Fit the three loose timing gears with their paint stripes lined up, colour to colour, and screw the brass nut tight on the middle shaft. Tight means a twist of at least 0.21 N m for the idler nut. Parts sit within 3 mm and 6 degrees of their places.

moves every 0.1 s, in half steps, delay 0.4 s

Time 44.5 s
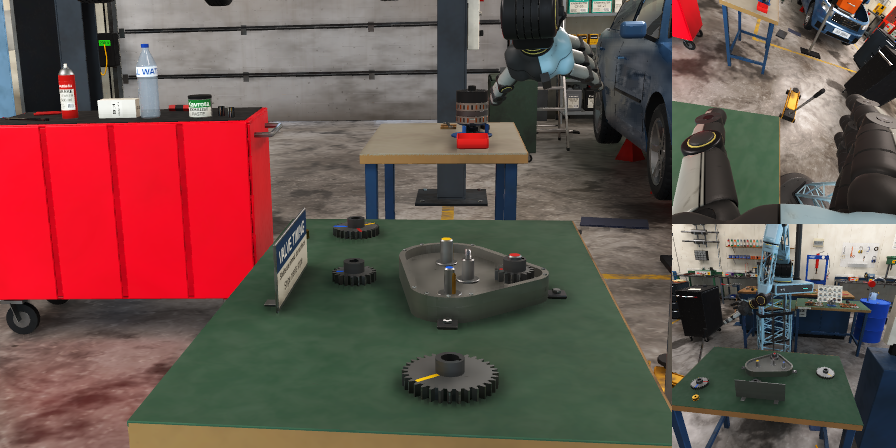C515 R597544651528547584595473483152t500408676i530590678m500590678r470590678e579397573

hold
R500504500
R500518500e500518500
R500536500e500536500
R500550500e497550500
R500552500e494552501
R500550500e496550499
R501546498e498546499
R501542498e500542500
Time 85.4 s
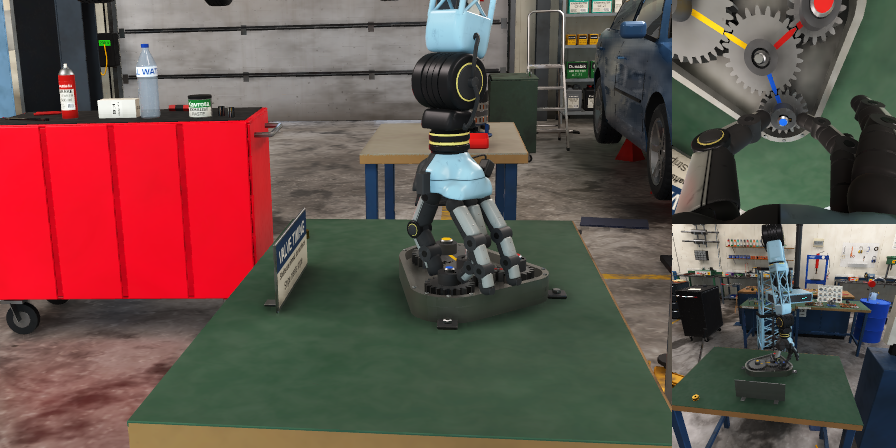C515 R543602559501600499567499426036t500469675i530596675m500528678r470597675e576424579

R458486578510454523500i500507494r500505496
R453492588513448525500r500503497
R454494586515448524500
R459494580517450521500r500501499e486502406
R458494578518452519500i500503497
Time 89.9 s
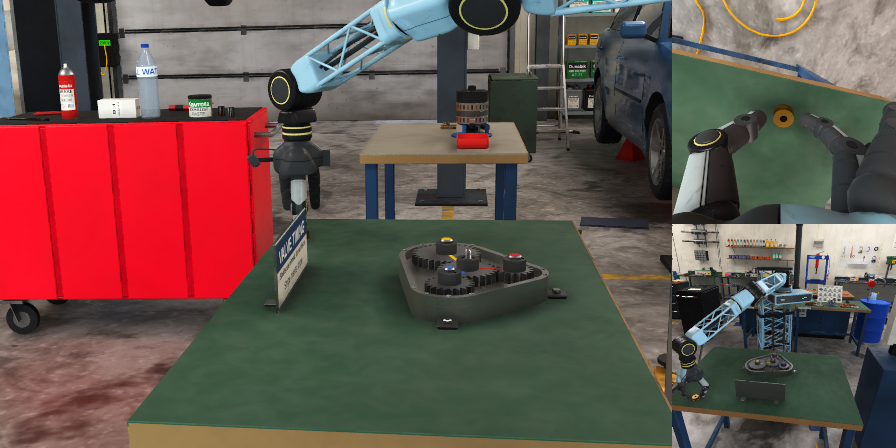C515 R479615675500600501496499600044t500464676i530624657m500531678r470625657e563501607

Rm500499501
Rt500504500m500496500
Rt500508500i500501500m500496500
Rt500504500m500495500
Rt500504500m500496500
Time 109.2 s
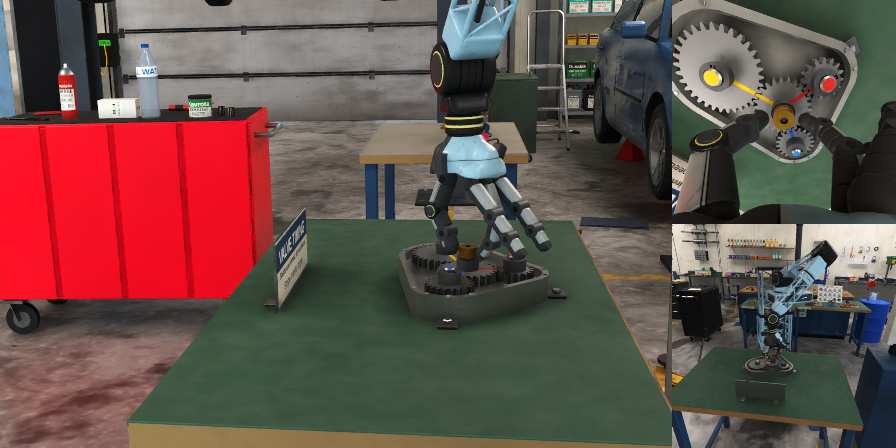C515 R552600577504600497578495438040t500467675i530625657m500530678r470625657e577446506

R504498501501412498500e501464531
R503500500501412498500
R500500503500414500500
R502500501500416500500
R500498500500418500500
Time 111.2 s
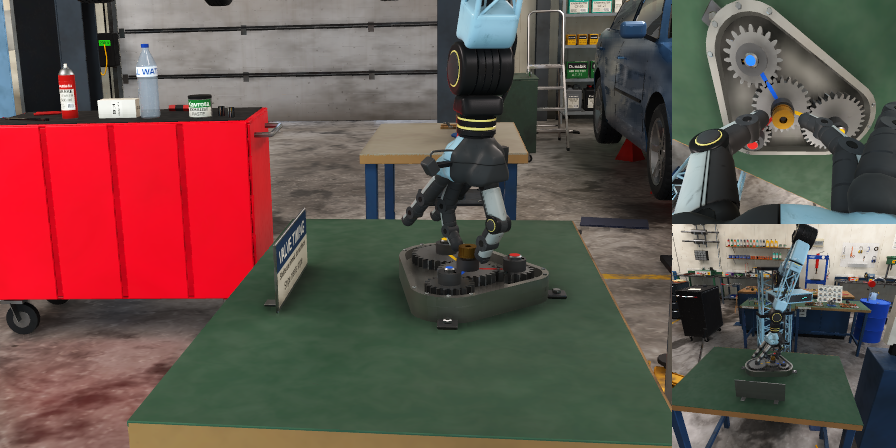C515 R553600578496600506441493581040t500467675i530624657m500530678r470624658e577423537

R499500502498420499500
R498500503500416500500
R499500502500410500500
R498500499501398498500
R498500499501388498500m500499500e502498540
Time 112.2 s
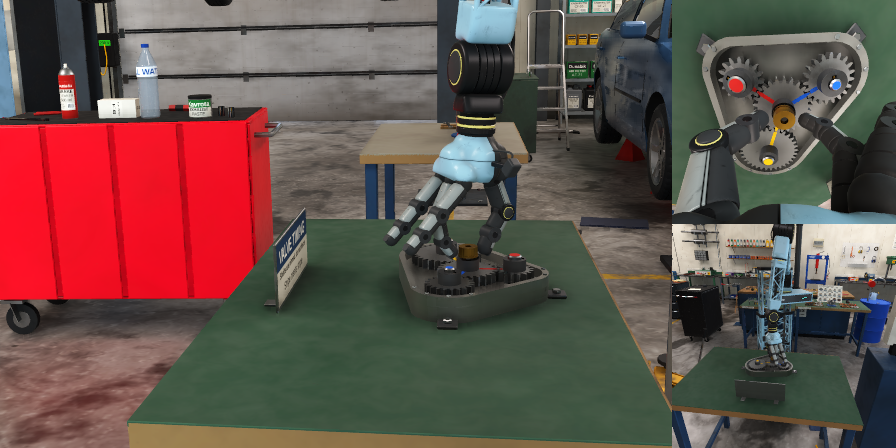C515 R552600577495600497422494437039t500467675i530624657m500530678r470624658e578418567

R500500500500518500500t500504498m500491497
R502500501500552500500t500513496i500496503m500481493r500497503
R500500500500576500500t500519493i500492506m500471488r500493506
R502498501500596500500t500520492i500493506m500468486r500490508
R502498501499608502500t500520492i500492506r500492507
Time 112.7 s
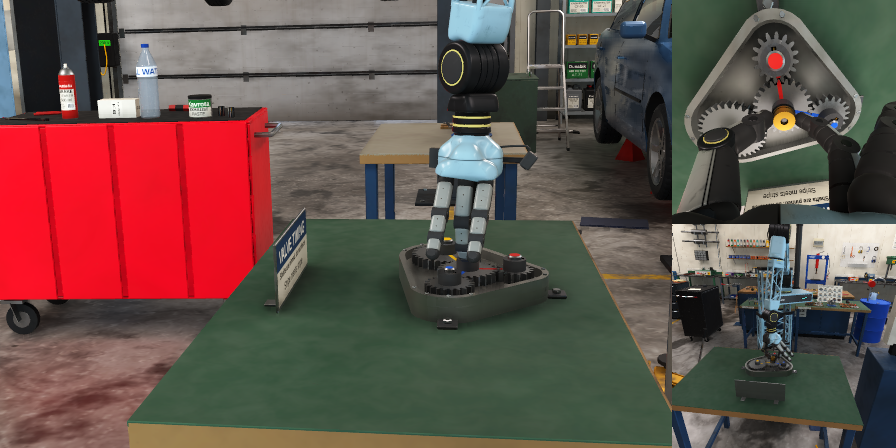C515 R552600577497600495469494405027t500474676i530624657m500524678r470624658e578418569

R502498501499610502500t500519493i500492506m500471488r500492506e500500464
R502498501499606502500t500518493i500492506m500473489r500493505
R502498501500596500500t500517494i500492505m500473489
R502498501500588500500t500516494i500493504m500474490
R500498503500582500500i500497502m500475490
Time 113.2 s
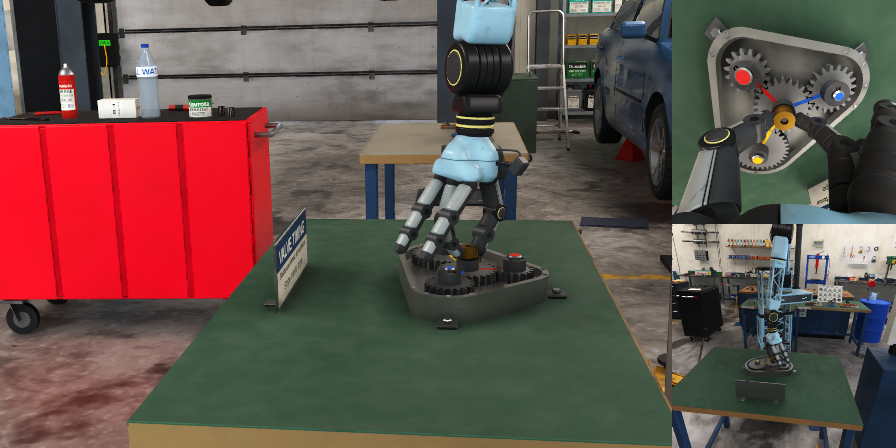C515 R552600577494600498411494455023t500476675i530614666m500522678r470615666e578418564

R502498501502578501500t500515494i500495503m500476490
R500498503502576501500
R500498503500574500500i500498501m500476491
R500498503500574500500i500499500
R502498501502574501500
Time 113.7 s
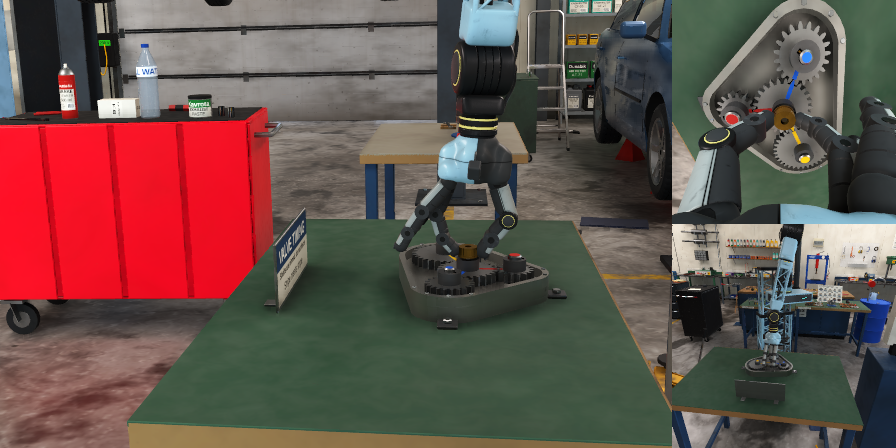C515 R553600577494600501404494528023t500476675i530605672m500522678r470606672e577420551

R503498502502574501500i500498501m500477491
R503498502500574500500i500496502m500478491
R503498502500574500500e503524444
R502498501500574500500t500515495
R502500501500574500500
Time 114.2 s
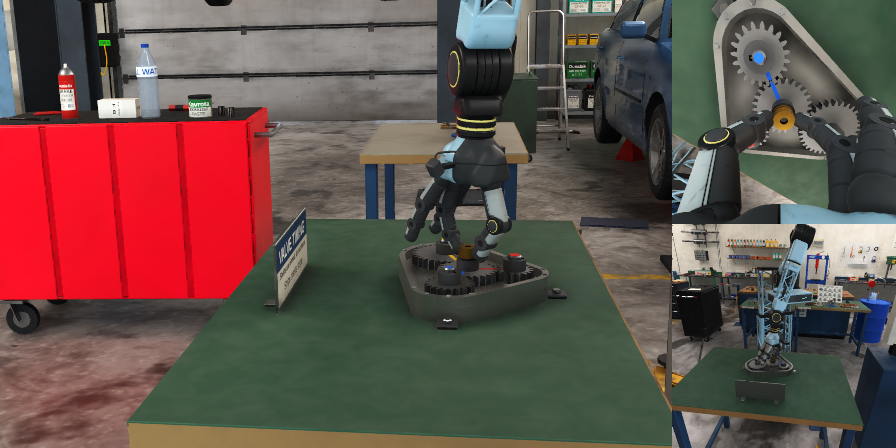C515 R553600577496600505442494581023t500476676i530601674m500522678r470606672e577424537

R502500501500574500500i500499500
R502498501500576500500m500479492e504532445
R502500501500576500500i500498500e505536438
R502500501502578501500
R502500501500578500500
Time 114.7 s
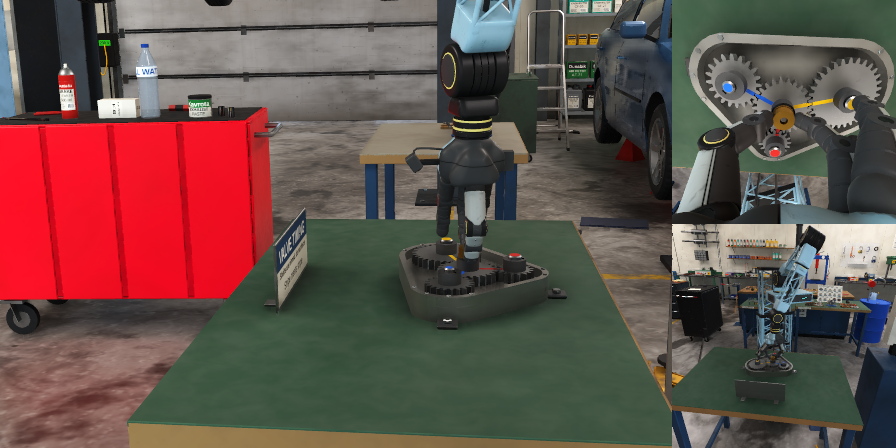C515 R553601577500600506505494600023t500475676i530597676m500521678r470606672e577429524

R502500501500582500500t500515495m500481492
R502500501500584500500e500524477
R502500501500584500500
R502500501500586500500
R500500500500588500500e497518488
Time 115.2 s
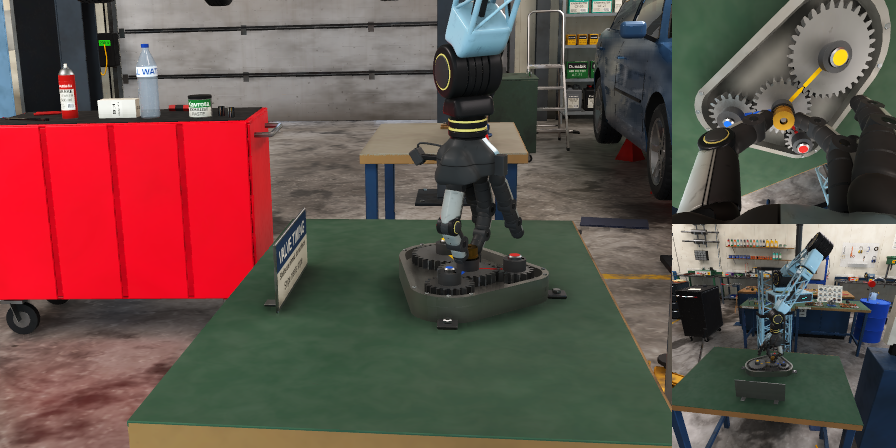C515 R553601577504600504572495569023t500475676i530595676m500521678r470606672e578438512

R500500500500590500500
R500500500499590502500e496514495
R500500503499592502500
R500498503499594502500
R499498502500594500500t500514495m500481493e496508502
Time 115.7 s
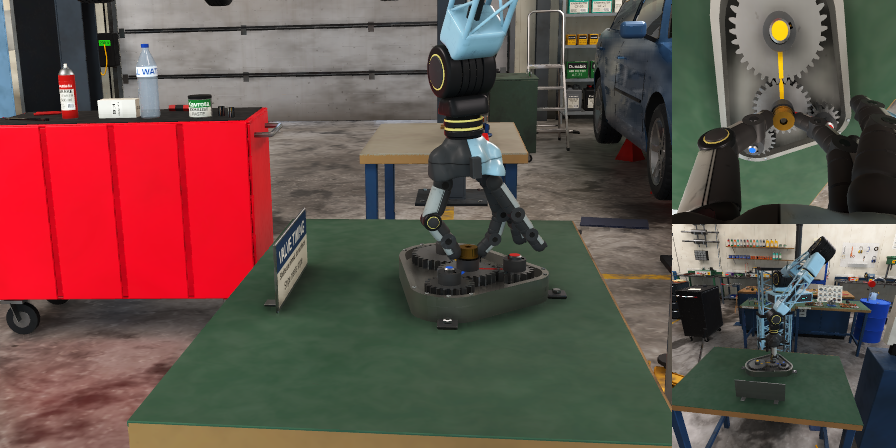C515 R553601577506600501600494507023t500475676i530595676m500521678r470606672e577442509

R499500502498584499500t500506498m500491497r500501499
R500500500499568502500t500499500m500499500r500501500e498506499
R500498500499544502500m500501500r500501500
Rt500499500
R500500500t500499500
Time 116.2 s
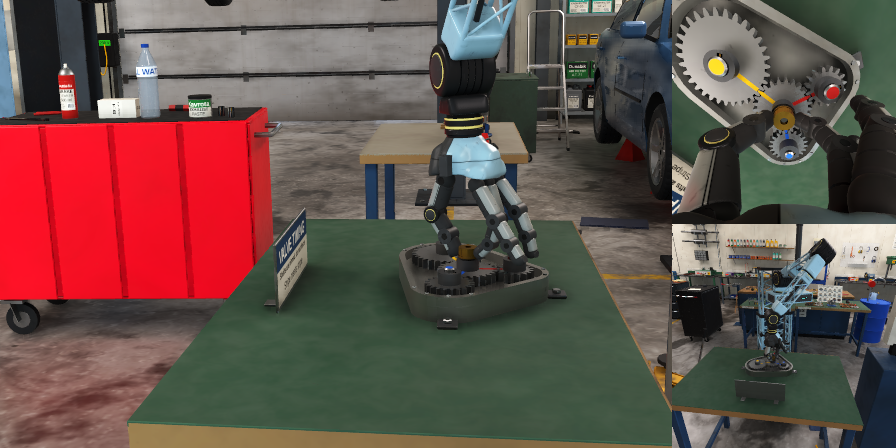C515 R552601577504600496568495426023t500476676i530595676m500522678r470606672e576445508

Rt500498500i500502499m500502500r500501499
Rt500494500i500507497m500506500r500505497
R500500500500500500500t500493500i500518490m500507500r500512492
Rt500496500i500520488m500505500r500510493
Ri500519488m500502500r500513490
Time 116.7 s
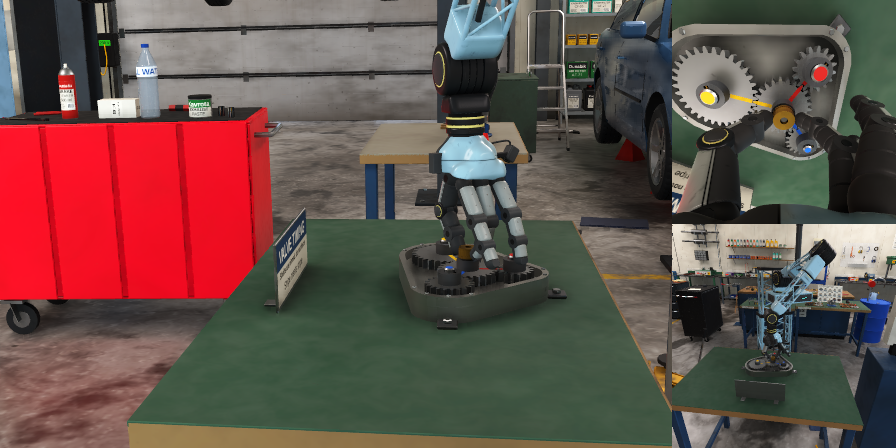C515 R552601577502600495546495411028t500473676i530595676m500524678r470605672e576445508

R500498500500486500500i500511492r500510492
R500498500500464500500i500507494r500508494
R500500500501440498500i500504496r500505496e502500494
R501500498501420498500i500503497r500505496
R502500497501408498500r500505495e504498495
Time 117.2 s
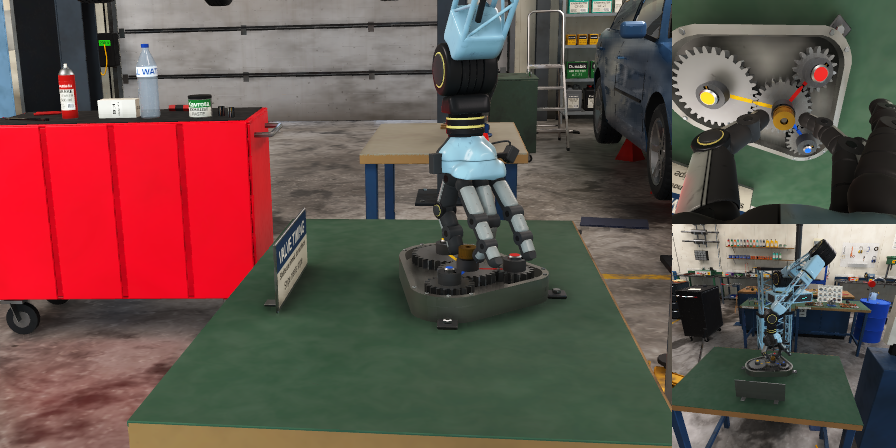C515 R552601577502600495547494412040t500467676i530619662m500531678r470615666e576445508

R503500500500406500500i500501499
R503502500500406500500r500504496e501472526
R502500501500408500500e498462542
R502498501501410498500
R503498500501412498500
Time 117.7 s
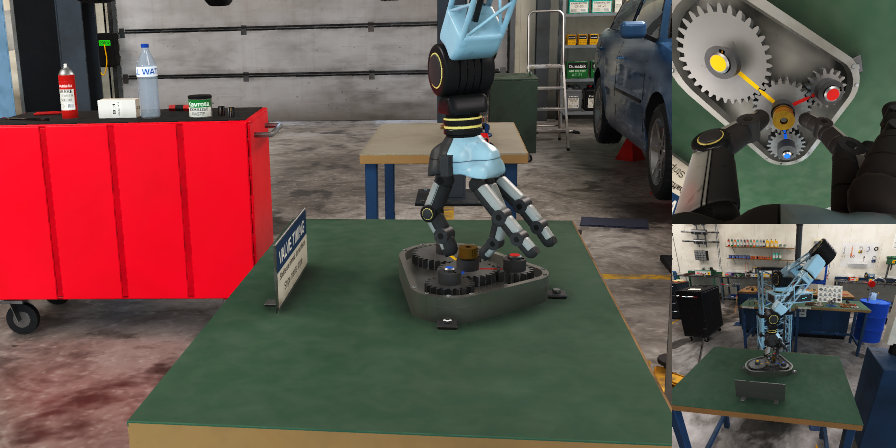C515 R552601577505600497586494449040t500467676i530624657m500531678r470621660e577444508

R501500498500414500500
R502500501500414500500r500505496e501478521
R502500504500416500500
R501498498503416500500r500503497
R501498498503418500500
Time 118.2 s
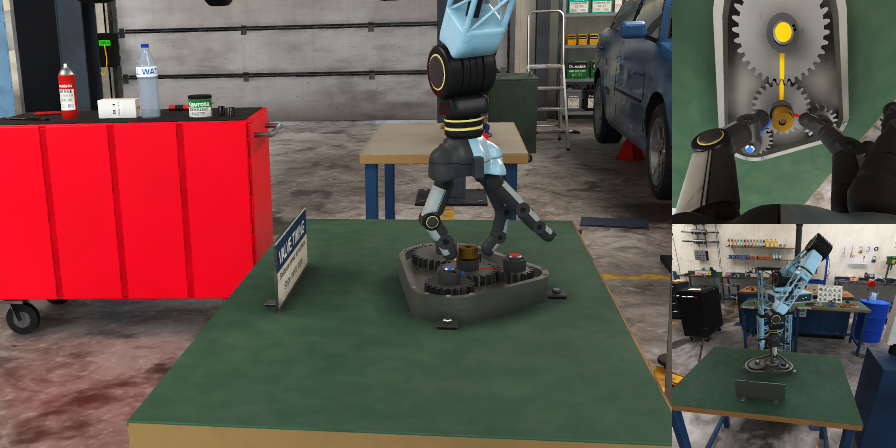C515 R553601577505600502593494535040t500467676i530624657m500531678r470621660e577436516

R502500501500418500500
R500500503498418499500e497474550
R500500503501418498500
R500498500501418498500
R502500501500418500500
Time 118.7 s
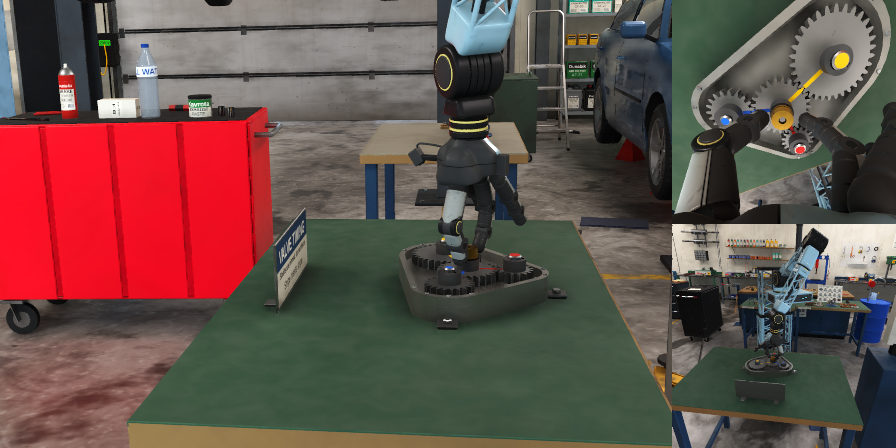C515 R553601577503600506551493586040t500467676i530624657m500531678r470625657e577431522

R500500503500418500500
R500500503500416500500
R500498500500414500500
R502498501500410497500
R499500504500400497500
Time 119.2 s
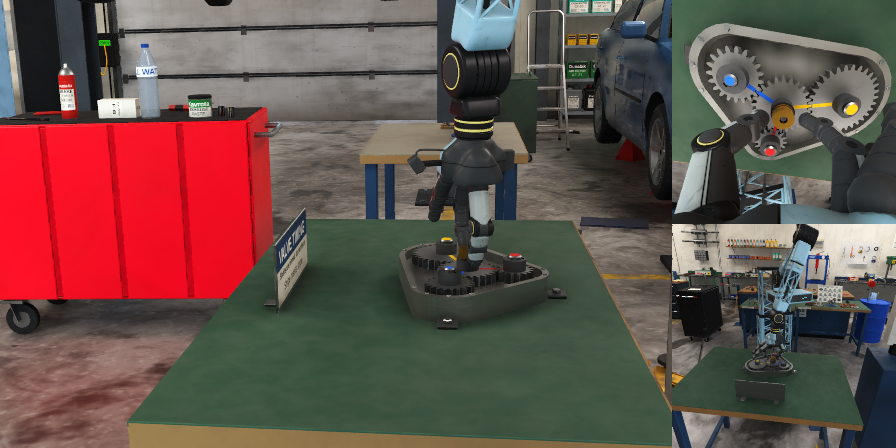C515 R553601578498600507473493596040t500467676i530624657m500531678r470625656e577422542

R497500500498390499500
R497500500498384499500
R499500502500382500500
R498500499500380500500
R498500499500382500500t500501500m500498500
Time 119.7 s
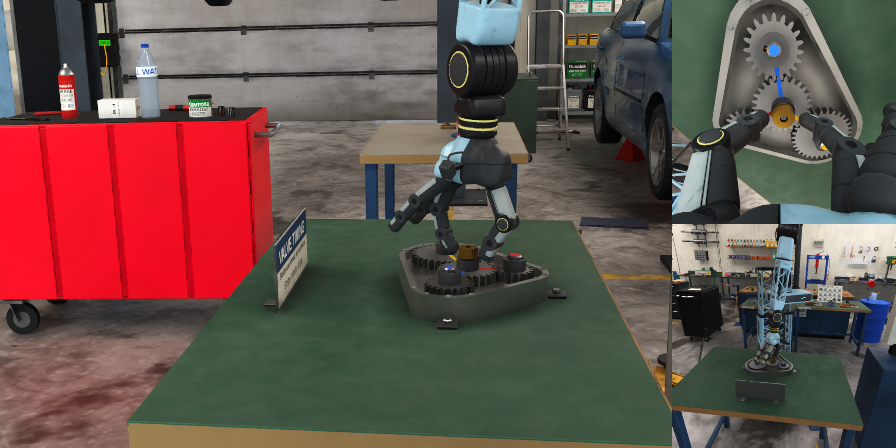C515 R553601578495600504416493553040t500467676i530624657m500531678r470625656e578418560

R499500502501382498500t500505500m500495500
R500500500501382498500t500506500m500494500
R500500497500398497500t500506500m500494500e501504518
R500500500501426498500t500506500m500494500
R500500500500464500500t500502499m500497499
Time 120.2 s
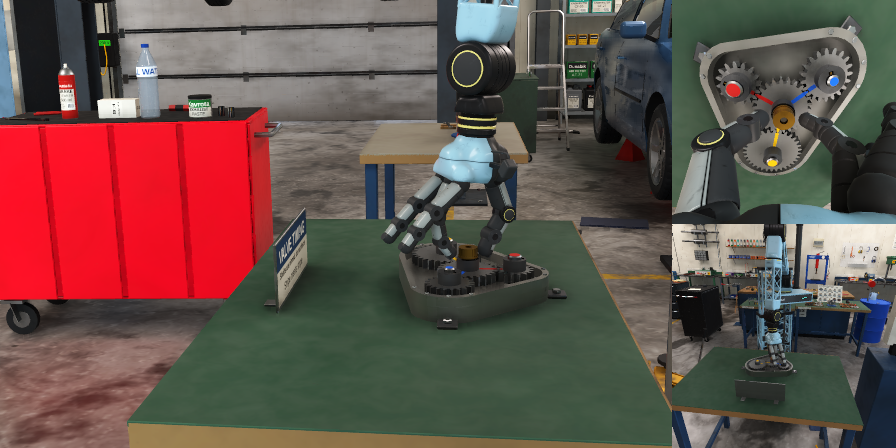C515 R552600577494600498412493453040t500468676i530624657m500531678r470625656e579418577

R501500498500502500500t500507497i500498502m500487495r500496504
R502500501500538500500t500514494i500496504m500477490r500493506
R502500501500566500500t500520492i500492506m500470486r500493506
R502498501499590502500t500521491i500492506m500467484r500492506
R502498501499606502500t500523491i500492506m500464483r500492506
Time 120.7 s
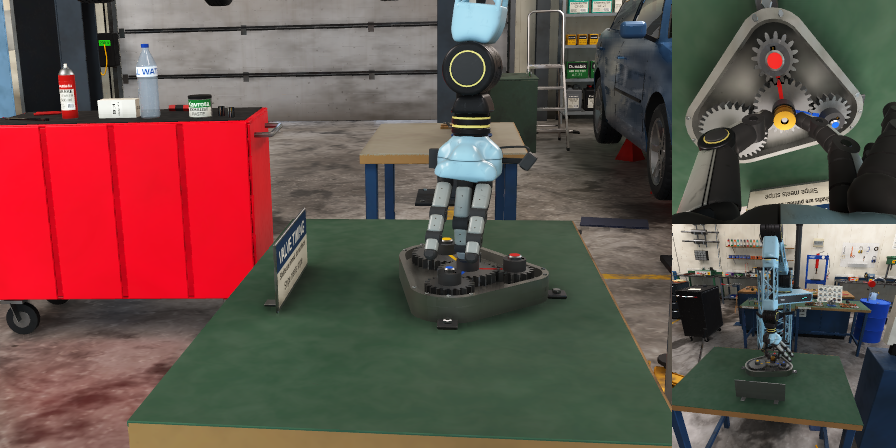C515 R552600577497600495469494405027t500474676i530624657m500524679r470625657e579418581

R502498501499614502500i500492505r500492506
R502498501499616502500i500492505r500492505
R502498501499614502500i500492505r500492505
R502498501500614500500i500493504m500465483r500492505
R502498501500612500500t500522491i500493504m500466484r500492505
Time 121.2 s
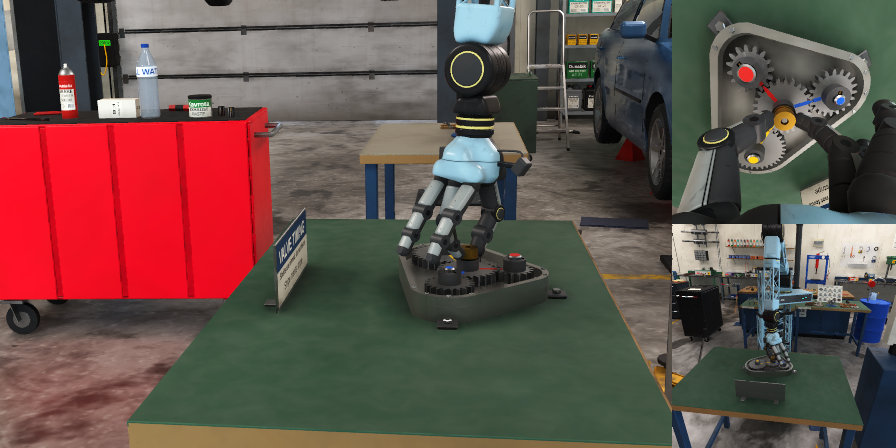C515 R552601577494600497415494448022t500477675i530614665m500522677r470613666e579418576

R502498501502610501500t500521491i500494504r500494503e494506415
R502498501500604503500
R502498501502596501500i500494503m500467485e495516391
R502498501500590500500t500521492i500494503r500497501e497524382
R499498502500586500500
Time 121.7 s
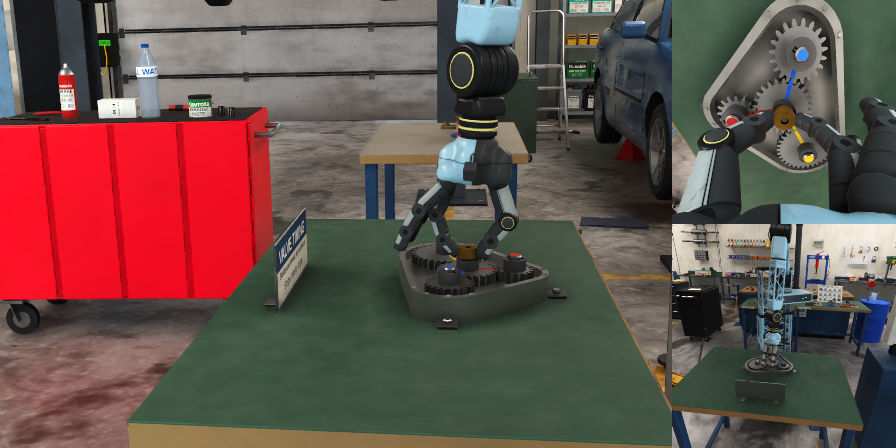C515 R553601577494600502407494537022t500476675i530603671m500522677r470602673e578418566

R502498501500584500500m500468485r500496501
R500498503502582501500
R499498502502580501500t500521492m500470487
R500498500502580501500e503532430
R500500503500582500500t500520492m500472487
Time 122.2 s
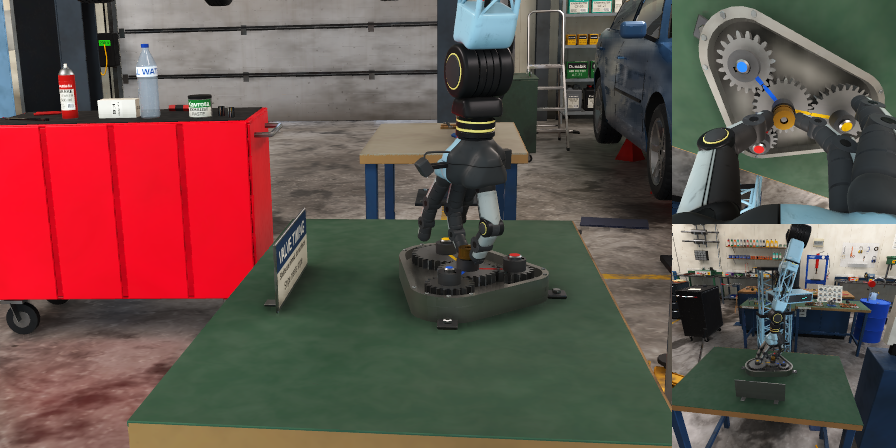C515 R553601577498600505467494594022t500476675i530595676m500521677r470597675e577423541

R499498502500582500500m500473488
R500498503500582500500t500519492
R500500503500582500500t500519493m500474489e502536448
R499500502500582500500
R499498502500584500500e501532463
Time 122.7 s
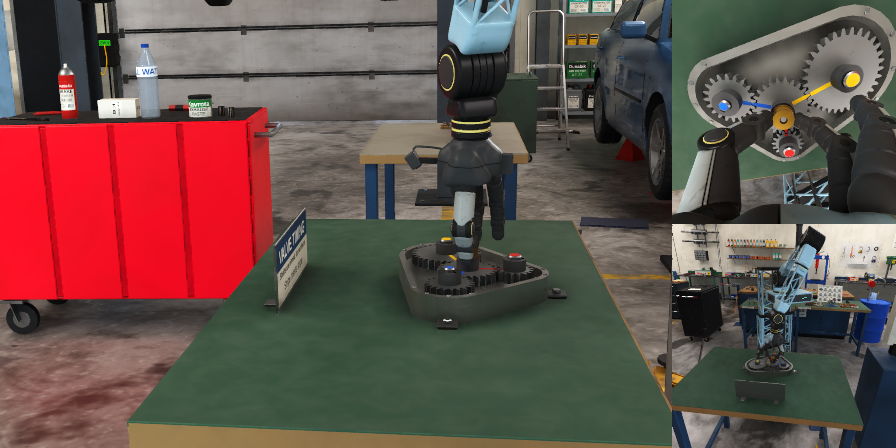C515 R553601577502600505546494589023t500475675i530595676m500521677r470594676e577431522

R500500503500586500500
R500500503500588500500t500518493m500475489
R500498503500588500500t500517493
R499500504500590500500e496516492
R500500503500590500500m500476490
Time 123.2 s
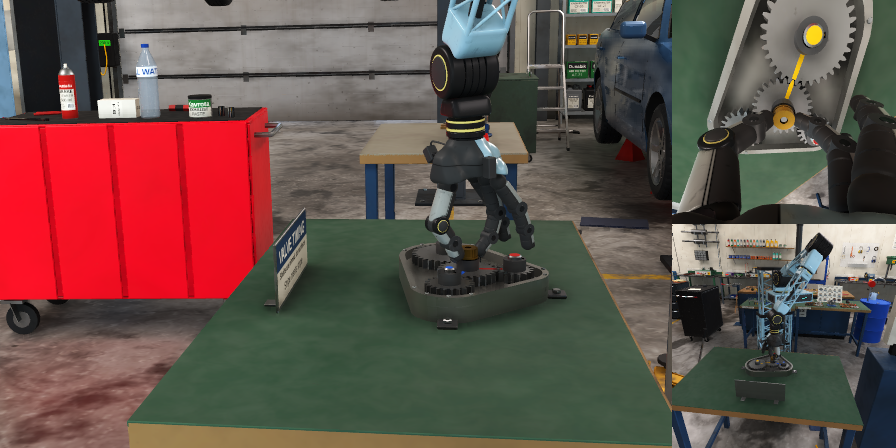C515 R553601577505600502591495542023t500475675i530595676m500521678r470594676e577438513

R500498503500592500500e498512493
R502498504499594502500t500518493m500474488
R502498504499588502500t500510497m500485495e499520484
R500498503500574500500t500501500m500498500
R502500501500552500500t500499500m500499500
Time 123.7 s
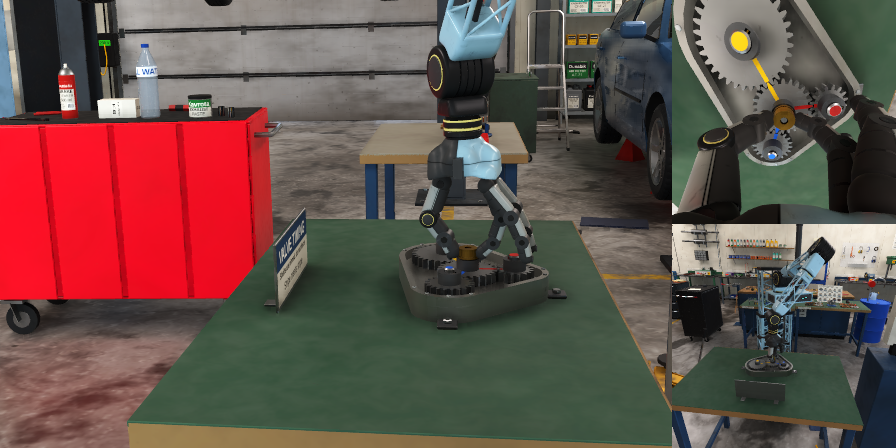C515 R552601577505600499593495464023t500476675i530595676m500522678r470594676e577442510

R502500501500526500500m500500499
Rt500499499m500500499
Rm500500499
Rt500495500i500504498m500504500r500504498
Rt500492500i500516491m500507500r500515493
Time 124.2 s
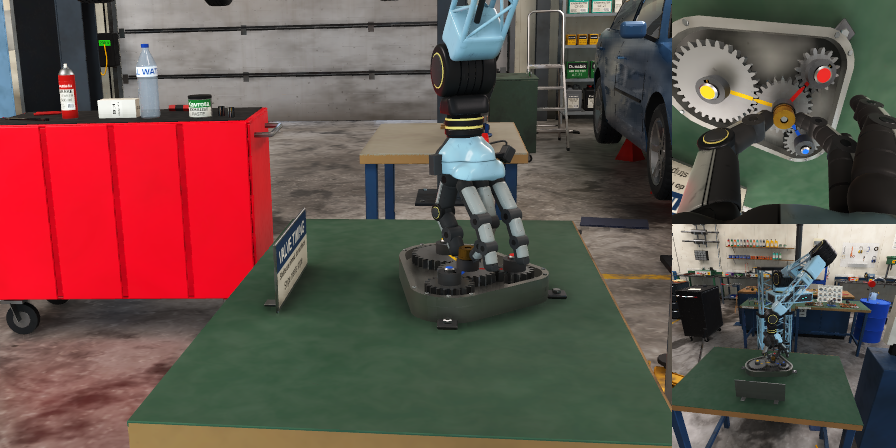C515 R552601577502600496549495413026t500474676i530595676m500523678r470594676e576445508

Rt500494500i500517491r500522488
Rt500497500i500516490m500503500r500519488
R501500498500484500500i500514490r500515489e501500498
R502500501500462500500t500500501i500512491r500510492e501502496
R502498501500436500500i500508493
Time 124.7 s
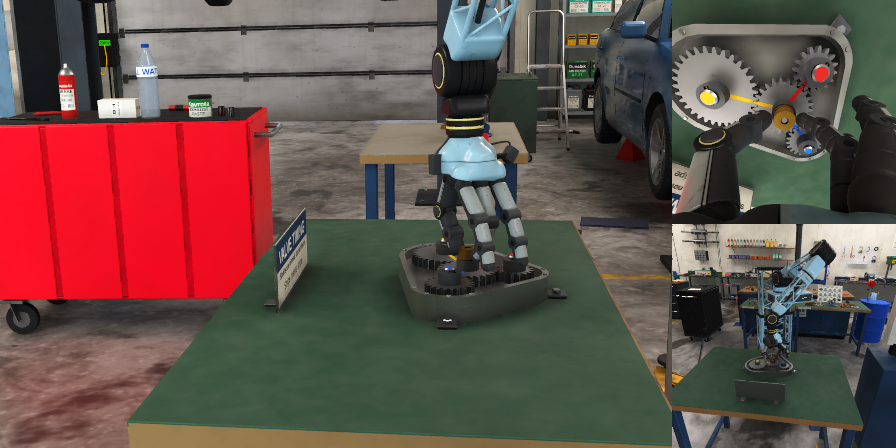C515 R552601577502600495546495411035t500470675i530600674m500528678r470600674e576445508

R501498498500416500500e502500497
R501500498501406498500i500501499e501484511
R501502498501406498500i500505496r500501499e499466534
R500500500501408498500i500505496
R502500501500408500500
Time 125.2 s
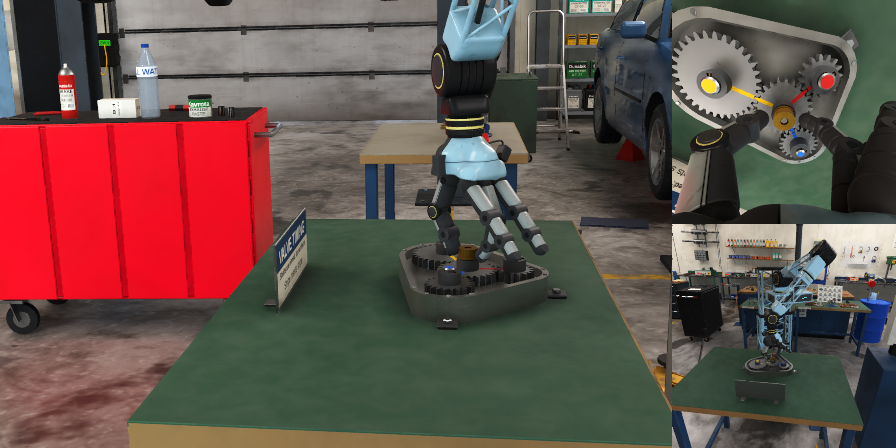C515 R552601577504600496572495431041t500467676i530622659m500531678r470623658e577445508

R504498498500410500500
R503498500501412498500i500501499e503482512
R502498501501412498500
R502500501501412498500e502482517
R503500500500414500500
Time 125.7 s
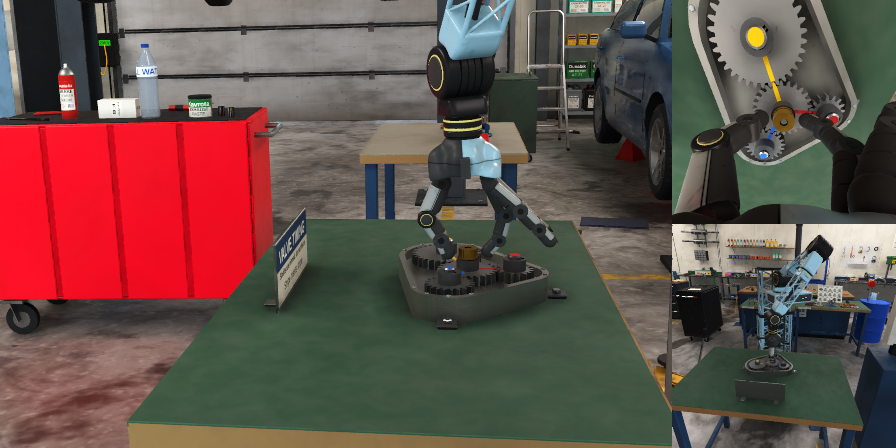C515 R553601577505600501600495507041t500467676i530624658m500531678r470624657e577438515

R502500501500416500500
R502500501500418500500e499476534
R502500501501418498500
R500498500501418498500
R502500501500420500500
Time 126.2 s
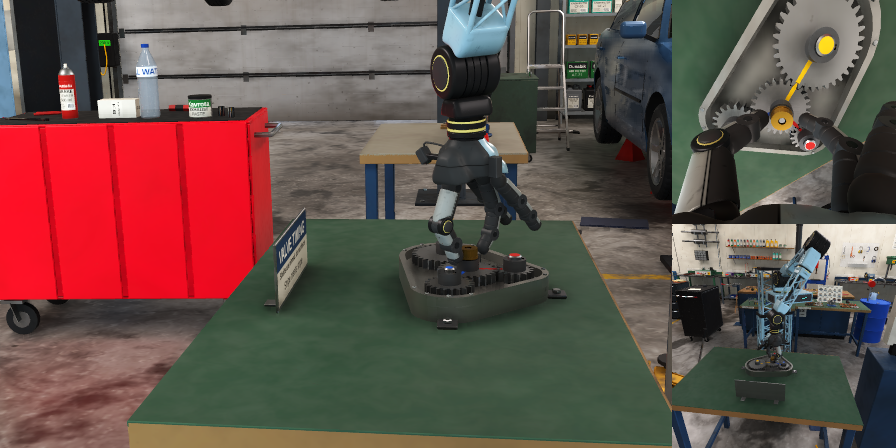C515 R553601577504600505572494570041t500467676i530623658m500531678r470624657e577434519

R500500503500420500500
R500500503500420500500
R500498500500420500500
R502498501500420500500
R500500503501416498500
